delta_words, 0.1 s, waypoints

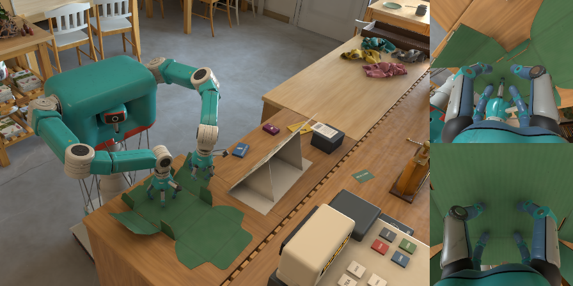R -148 1157 1070, -1 100 0, -99 -1 -12, 71, tips 0 -42 123, 42 0 124, 0 42 123, -42 0 123. L -4 1037 1089, -11 99 10, 85 14 -51, 45, tips 0 29 123, 29 0 123, 0 -29 123, -29 0 123. Base. Camera 1973, 3 63 78, 100 -5 0

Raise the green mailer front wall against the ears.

R down 13 ccw 1 open 1t500500500i500500500m500500500r500500500 L right 5 down 7 near 4 tipaway 2 ccw 11 tipright 1 open 1t500500500i501500500m500499500r500500500 B500500500
